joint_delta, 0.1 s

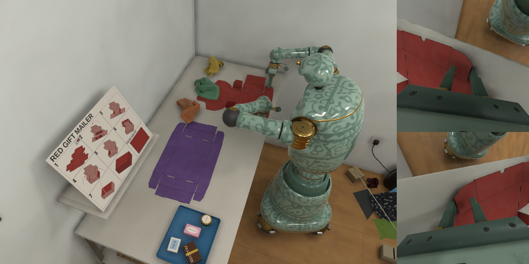R joints 72 76 -70 100 135 -93 32, 446 -369 30, -11 42 -90, -21 88 43, 35. L joints 106 15 -111 124 78 -60 149, 369 -57 30, 10 -42 -90, -23 87 -43, 35. Torso joints 217. Base. Camera 34 1212 1296, 35 -57 -74, -85 -52 0

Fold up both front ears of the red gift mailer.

R499501506504541500494500 L487505518502460513509500 B500500500
